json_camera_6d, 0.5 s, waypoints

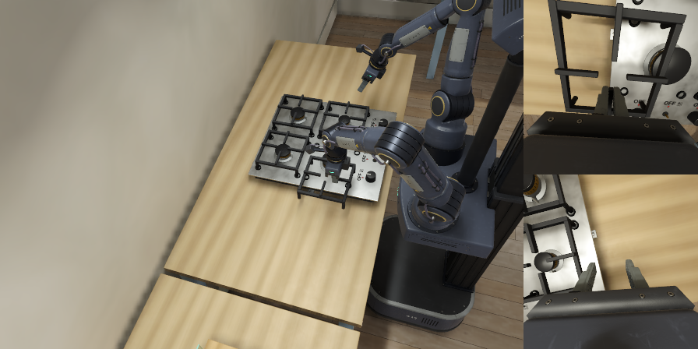R 416 -370 1751, -21 45 87, 45 -74 49, 52. L 260 12 1499, 13 59 79, 34 -78 53, 8. Base. Camera 2180, -12 -59 -80
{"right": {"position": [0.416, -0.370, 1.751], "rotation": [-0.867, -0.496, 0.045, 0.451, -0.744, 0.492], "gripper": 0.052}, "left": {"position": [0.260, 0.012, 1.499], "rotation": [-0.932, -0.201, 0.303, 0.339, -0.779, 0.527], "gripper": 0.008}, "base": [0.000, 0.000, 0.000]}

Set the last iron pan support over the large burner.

{"right": {"position": [0.460, -0.444, 1.803], "rotation": [-0.793, -0.574, 0.205, 0.601, -0.681, 0.418], "gripper": 0.052}, "left": {"position": [0.287, -0.058, 1.551], "rotation": [-0.937, -0.195, 0.290, 0.327, -0.784, 0.528], "gripper": 0.000}, "base": [0.000, 0.000, 0.000]}
